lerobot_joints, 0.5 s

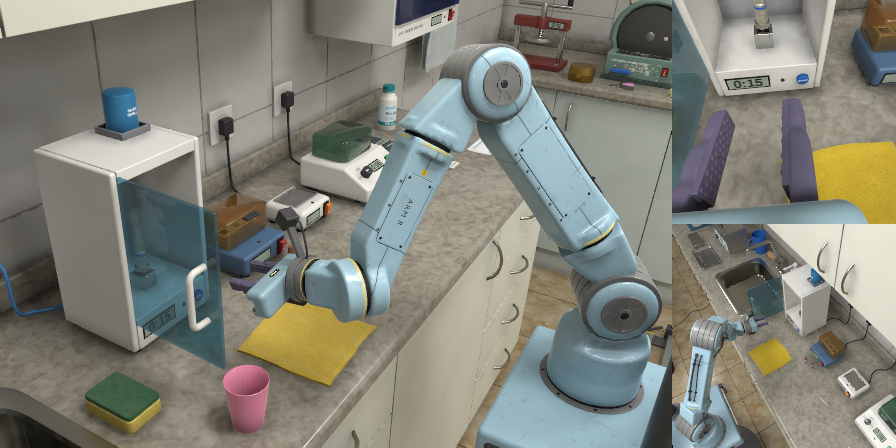R joints -25 32 27 122 83 -86 161, 542 284 177, 97 -9 -22, -5 -98 19, 36. Torso joints 520. Base. Camera -1 979 724, 44 -76 -47, -86 -51 3
{"j1.pos": -24.8, "j2.pos": 32.2, "j3.pos": 26.8, "j4.pos": 121.8, "j5.pos": 83.4, "j6.pos": -85.8, "j7.pos": 161.2, "grip.pos": 50, "t1.pos": 519.6, "forward.pos": 0.0, "left.pos": 0.0, "turn_left.pos": 0.0}

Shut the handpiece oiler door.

{"j1.pos": -45.0, "j2.pos": 36.2, "j3.pos": 23.1, "j4.pos": 107.6, "j5.pos": 119.6, "j6.pos": -106.1, "j7.pos": 164.8, "grip.pos": 50, "t1.pos": 519.9, "forward.pos": 0.0, "left.pos": -0.1, "turn_left.pos": 0.0}
